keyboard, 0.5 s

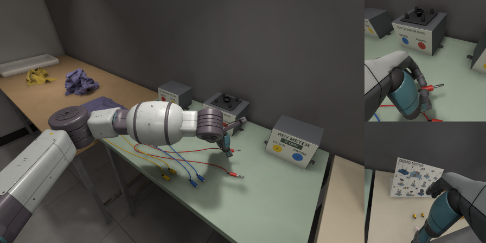R 455 216 110, 0 100 0, 96 0 28, 119, tips 21 -14 152, 30 130 154, 6 130 155. L 181 559 535, 42 90 -12, 8 -17 -98, 0, tips 24 -43 133, 27 -70 136, 9 -55 80. Base. Camera 1485, -1 60 80, 100 1 0

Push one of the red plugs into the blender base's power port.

L> a21 r1 w45 q18 thumb 0 -3 -1 index 0 2 -1 middle 0 -1 -1
